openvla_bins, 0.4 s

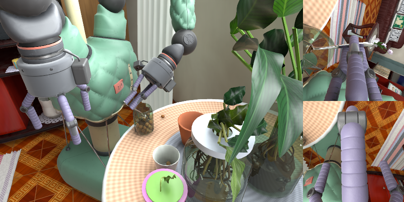R -166 49 403, 3 83 56, -43 51 -74, 102. L -59 8 585, -65 76 -10, -13 -23 -96, 14. Camera 451, -3 -83 -55

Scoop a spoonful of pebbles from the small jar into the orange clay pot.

128 128 128 128 128 128 255 115 133 120 163 153 90 0
